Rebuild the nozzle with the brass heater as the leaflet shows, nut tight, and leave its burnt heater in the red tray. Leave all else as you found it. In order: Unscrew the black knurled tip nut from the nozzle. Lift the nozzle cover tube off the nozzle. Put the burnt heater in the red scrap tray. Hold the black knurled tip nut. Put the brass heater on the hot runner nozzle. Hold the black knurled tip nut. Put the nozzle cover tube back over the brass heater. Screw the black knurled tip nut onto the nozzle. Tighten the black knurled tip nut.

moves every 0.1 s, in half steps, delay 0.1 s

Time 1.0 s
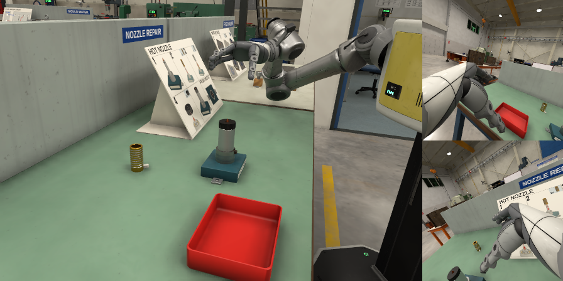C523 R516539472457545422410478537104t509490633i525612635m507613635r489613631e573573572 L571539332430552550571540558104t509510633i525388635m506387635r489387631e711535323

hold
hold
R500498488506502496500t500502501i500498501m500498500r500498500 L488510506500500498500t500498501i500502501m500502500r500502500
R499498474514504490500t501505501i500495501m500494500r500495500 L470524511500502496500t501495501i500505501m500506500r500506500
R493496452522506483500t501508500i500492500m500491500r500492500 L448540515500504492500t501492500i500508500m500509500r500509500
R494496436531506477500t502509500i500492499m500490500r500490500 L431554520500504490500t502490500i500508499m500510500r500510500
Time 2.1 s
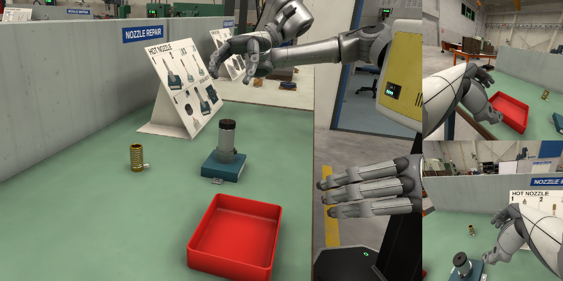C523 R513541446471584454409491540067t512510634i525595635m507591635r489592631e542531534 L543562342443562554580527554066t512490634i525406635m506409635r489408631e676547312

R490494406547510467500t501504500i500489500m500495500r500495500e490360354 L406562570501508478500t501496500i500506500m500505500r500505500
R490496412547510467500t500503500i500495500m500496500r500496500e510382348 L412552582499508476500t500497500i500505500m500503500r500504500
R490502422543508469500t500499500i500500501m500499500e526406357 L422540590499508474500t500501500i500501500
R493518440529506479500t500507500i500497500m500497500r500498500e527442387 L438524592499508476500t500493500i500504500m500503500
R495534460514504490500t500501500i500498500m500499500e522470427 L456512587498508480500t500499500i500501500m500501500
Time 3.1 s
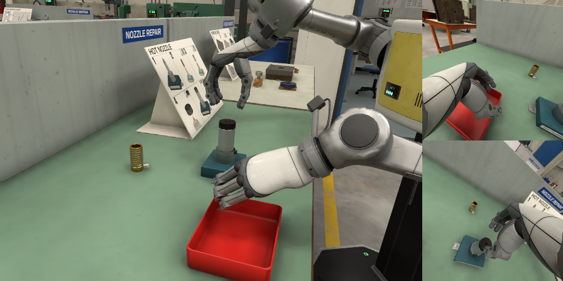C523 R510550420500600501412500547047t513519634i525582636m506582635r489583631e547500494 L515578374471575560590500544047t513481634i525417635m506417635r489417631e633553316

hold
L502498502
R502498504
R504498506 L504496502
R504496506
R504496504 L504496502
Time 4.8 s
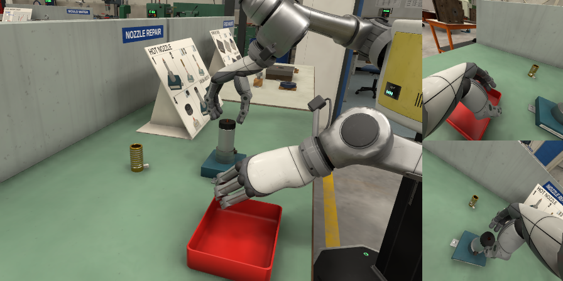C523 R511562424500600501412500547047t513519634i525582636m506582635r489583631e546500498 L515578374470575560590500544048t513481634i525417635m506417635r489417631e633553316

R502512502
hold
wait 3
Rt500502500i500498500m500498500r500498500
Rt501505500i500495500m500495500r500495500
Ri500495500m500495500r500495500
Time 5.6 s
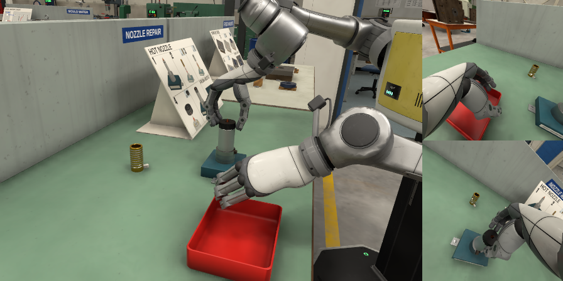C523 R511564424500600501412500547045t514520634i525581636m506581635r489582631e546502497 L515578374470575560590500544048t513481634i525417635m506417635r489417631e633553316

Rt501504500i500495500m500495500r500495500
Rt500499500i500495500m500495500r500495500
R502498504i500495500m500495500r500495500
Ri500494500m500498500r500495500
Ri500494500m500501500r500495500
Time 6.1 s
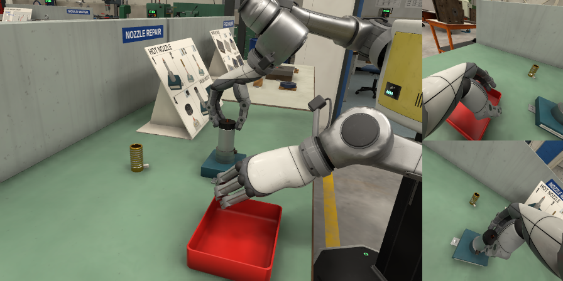C523 R511564424500600501412500547036t514521634i525573636m506573636r489573631e545501498 L515578374470575560590500544048t513481634i525417635m506417635r489417631e633553316

Rt501515498i499493498m500496499r500495500
Rt503529492i498486495m500491497
R504498502498496500500t503534489i498483493m500490496
R502498502498478500500t503532490i498482494
R500498504500454500500t503533489i498478493m500487496r500498500
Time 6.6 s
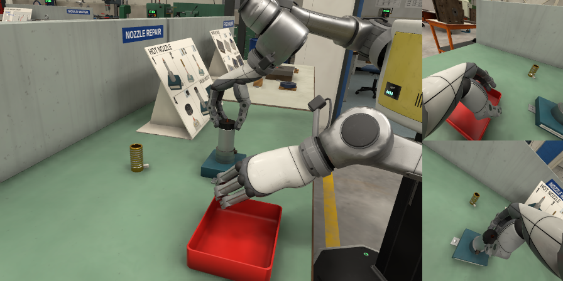C523 R511564424500600500410500544032t514525634i525573635m506573635r489568631e545501499 L515578374470575560590500544048t513481634i525417635m506417635r489417631e633553316

R500498504500432500500t504537487i497477492m500486496
R500498504500418500500t504537487i497477492
R502498504498412500500t504537487
R502498504498410500500t504537486
R502498504498410500500t504537487
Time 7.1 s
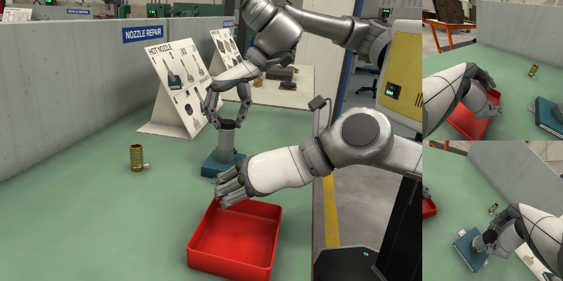C523 R511564424500600501402500479031t514525634i526572635m507572636r489566631e543502518 L515578374470575560590500544048t513481634i525417635m506417635r489417631e633553316

R502498504498412498500t503537487m499487495
R500498504498424498500t503536487
R500498506498438500500t503536487
R500498506498464500500t503536487
Rt503536487
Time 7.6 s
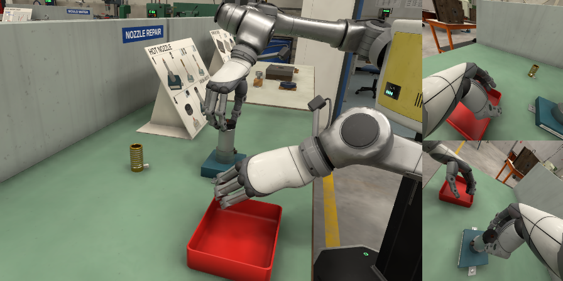C523 R511564424500600501437500423031t514526634i526572636m506572636r489566631e542510529 L515578374470575560590500544048t513481634i525417635m506417635r489417631e633553316

Rt503536487
Rt503536487
Rt502528491i497482494m500490496
R500498504500500500500t500510498i499494499m500496499
R498498502500502500500t500499500i500501500m500501500
R496498502500512500500r500501500
R496496500500522500500i500501500m500501500r500502500
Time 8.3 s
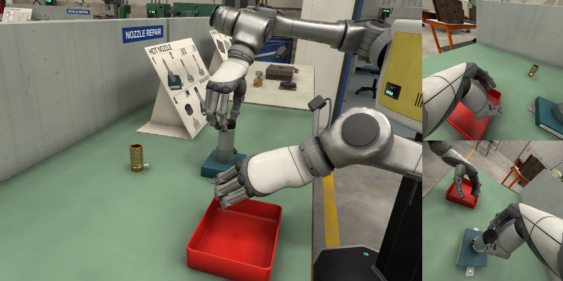C523 R511564424500600500437500422035t514523634i526574636m506573636r489566631e542510529 L515578374470575560590500544048t513481634i525417635m506417635r489417631e633553316

R496496496500528500500t500501500m500501500r500502500
R496496494500528500500t500499500i500503500m500503500r500504500
R496494492500528500500t500498499i500506500m500506500r500508500
R492494494500528502500t500499499i499508500m500508500r500514500
R478494509500518502500
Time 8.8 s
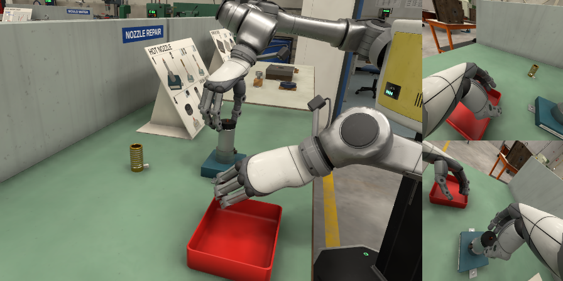C523 R509563423501600500420500440047t513515634i526579636m506578636r489573631e542506524 L515578374470575560590500544048t513481634i525417635m506417635r489417631e633553316

R461496523500508500500t501505500i499502500r500507500
R456498515500504500500t501509500
R460498491t502510500
R483498464500502500500t501507500
R507498446t501505500
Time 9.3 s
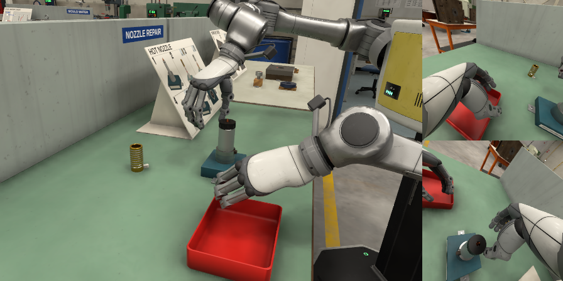C523 R500563423501600500416501446047t513519634i525582636m506583636r489583631e542507520 L515578374470575560590500544048t513481634i525417635m506417635r489417631e633553316

R533498445500502502500
R553498457500504502500
R554498487500504502500t499492501
R544498517498504500500t498491501
R519498544
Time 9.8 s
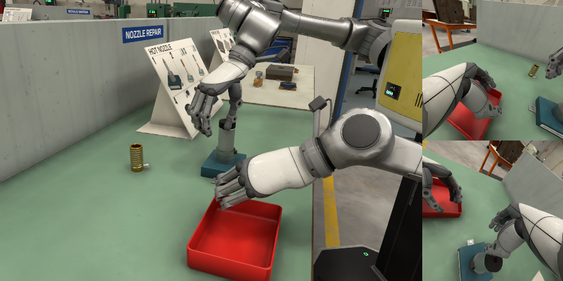C523 R508563413500600500415500448042t514524634i525582636m506583636r489583631e542504515 L515578374470574560590500544048t513481634i525417635m506417635r489417631e633553316

R497498560500502500500t499494500
R470500563502504500500t499494500
R451500553
R449500521t501506500
R460498489500502500500t501506500
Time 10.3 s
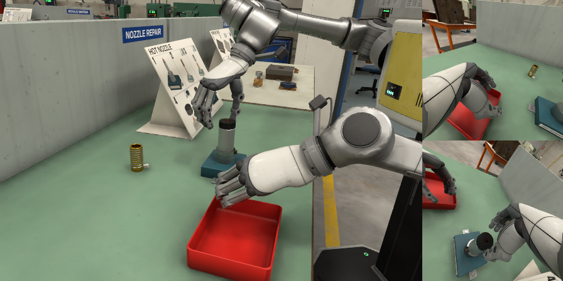C523 R504563426500600500413500450051t513515634i525582636m506583636r489583631e542505524 L515578375471575560590500544048t513481634i525417635m506417635r489417631e633553316

R485496462
R505494448500502502500 L506496500500500500500
R531494445
R555496447498504500500
R559498479t498491501
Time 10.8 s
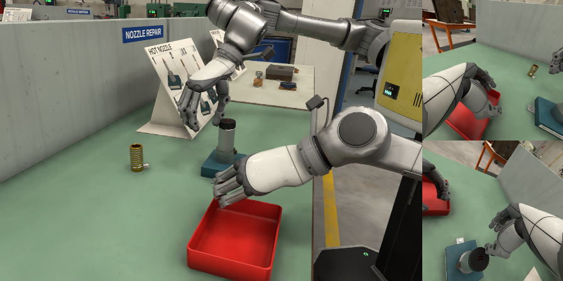C523 R502562416500600500413500451038t515529633i525582636m506583636r489583631e542504513 L515578375471575560590500544048t513481634i525417635m506417635r489417631e633552316

R546500513500504502500t498488501e500500512
R521498545500504500500e497504534
R499500560500504498500 L498498506
R472498561
R457500551500502500500
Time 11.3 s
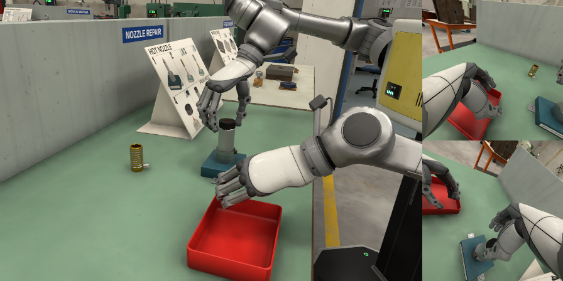C523 R509562421500600500411500454055t512512634i525582636m506583636r489583631e542504522 L515578374471575560590500544048t513481634i525417635m506417635r489417631e633553316

R453498521500502500500t501507500
R462498491500502500500t501506500
R481498464
R501496448500502502500
R527496443
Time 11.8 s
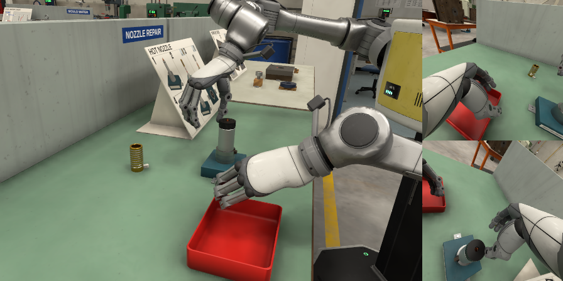C523 R498563423500600501410501456050t513516634i525582636m506583636r489583631e542505517 L515578374471575560590500544048t513481634i525417635m506417635r489417631e633552316

R553496443498504500500t500501500
R559498475500506500500t499492501
R548500511t498490501
R523498545500504500500
R503498560500504500500t500498500
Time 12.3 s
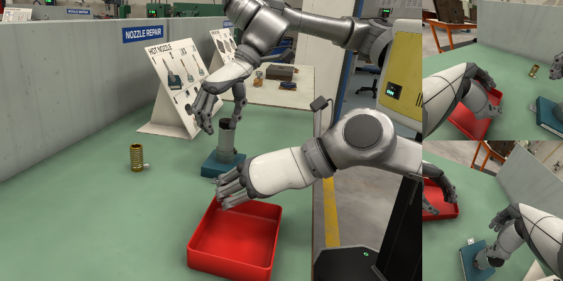C523 R509562415500600500409500458046t514521634i525582636m506583636r489583631e543503515 L516578374470575560590500544048t513481634i525417635m506417635r489417631e633552316

R476498563500504500500
R459498553t501506500
R453498523500502500500t501508500
R460498493t501508500
R479498465500502500500t500502500
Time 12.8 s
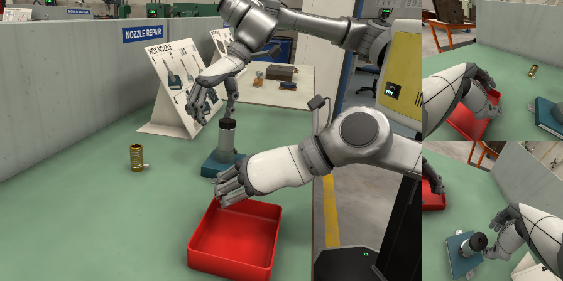C523 R501562426500600500408500461048t513519634i525582636m506583636r489583631e542504521 L515578375471575560590500544048t513481634i525417635m506417635r489417631e633552316

R499496448500502500500
R523496443498502500500
R545496447498504500500
R553498477500504502500t498490501
R548498509500504502500t498489501
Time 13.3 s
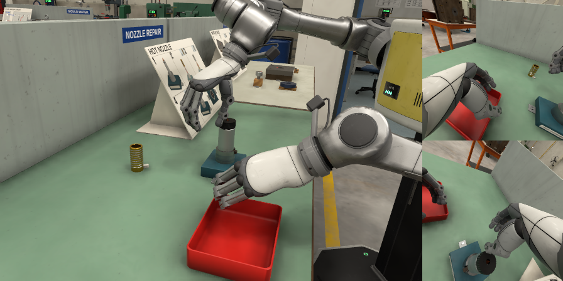C523 R504562414501600500407501462041t514525634i525582636m506583636r489583631e543503510 L515578374471575560590500544048t513481634i525417635m506417635r489417631e633552316

R527498543t499492500
R511500558t499494500
R509502552500502500500
R515504534t500502500
R514502514t501504500
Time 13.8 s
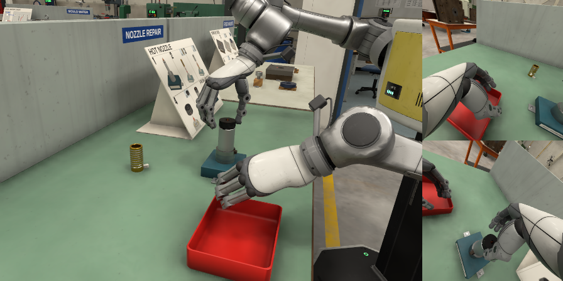C523 R510562423500600499407499464052t513514634i525582636m506583636r489583631e543501520 L515578374471575560590500544048t513481634i525417635m506417635r489417631e633553316

Rt501504500
R504498500t501504500
hold
R500498502
R492498496
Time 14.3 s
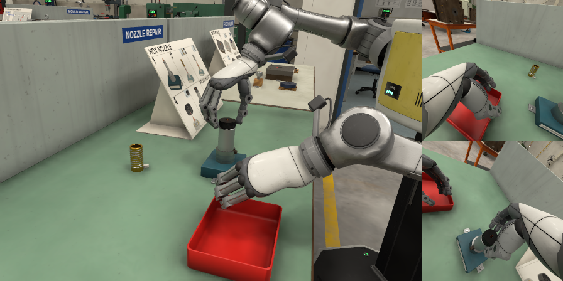C523 R511563424500600500407500464047t513519634i525582636m506583636r489583631e543501520 L515578374471575560590500544048t513481634i525417635m506417635r489417631e633552316

R482496494
R472496511500504500500
R463498533500510500500
R455498529500512500500t501508500
R456498505498512500500t502509500
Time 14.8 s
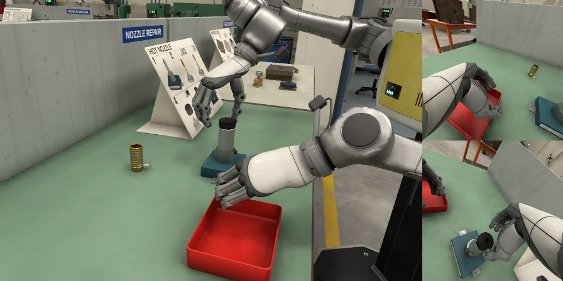C523 R504562427500600500405500468052t513515634i525582636m506583636r489583631e543502521 L515578374471575560590500544048t513481634i525417635m506417635r489417631e633553316

R473498471500510502500t501506500
R491498452500510502500t501504499
R515496442500512502500
R535498449500512502500
R545498475500512502500t499493501
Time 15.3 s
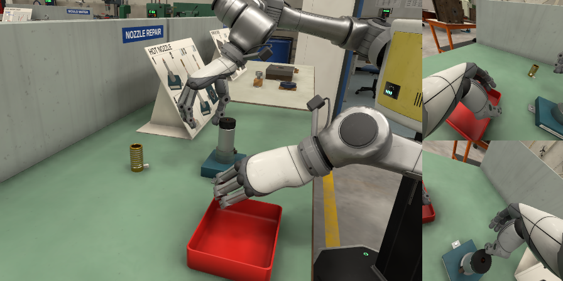C523 R500562418500600500402500478038t515529633i525582636m506583636r489583631e543501508 L515578374471575560590500544048t513481634i525417635m506417635r489417631e633552316

R544498505498512500500t498491502
R533498537498512500500t499493501
R519498558500510500500t499494501
R494500570502510500500t499495500
R474500569502510500500
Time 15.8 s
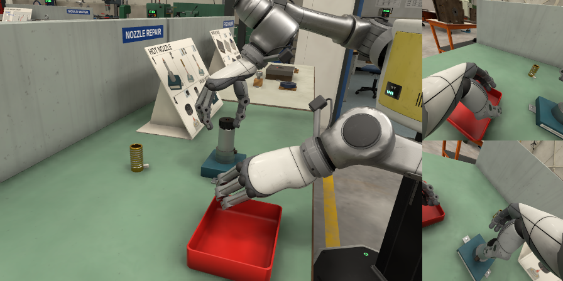C523 R509562420500600499401500487051t513515634i525582636m506583636r489583631e544499511 L515578374470575560590500544048t513481634i525417635m506417635r489417631e633553316

R463500543502510500500t501506500
R460500511500510498500t501507500
R469498477500510500500
R481496458500512500500
R501496442500510500500
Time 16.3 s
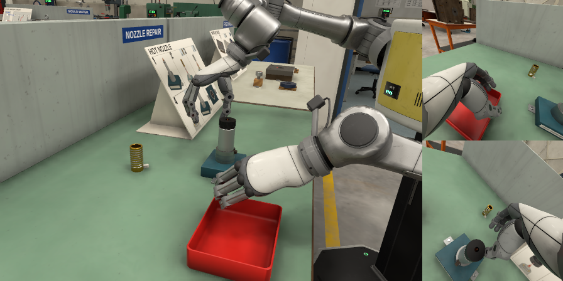C523 R499562427500600500400500498045t514522634i525582636m506583636r489583631e543500511 L515578374471575560590500544048t513481634i525417635m506417635r489417631e633552316

R521498441500512502500t499495500
R539500461500512502500t498491501
R546498491500512502500t498489501
R541496529500510502500t499492500e498500516
R529498555500510500500t499494500
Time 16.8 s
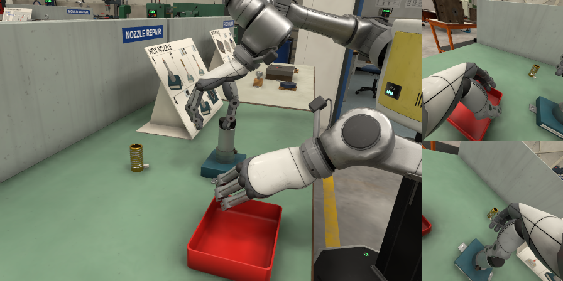C523 R505562418500600500400500508047t513520634i525582636m506583636r489583631e545499503 L515578374471575560590500544048t513481634i525417635m506417635r489417631e633553316

R510500568500512500500
R496498568500510500500t500503500
R499498552t501506500
R511500526502504498500t501506500
R522500481502516498500
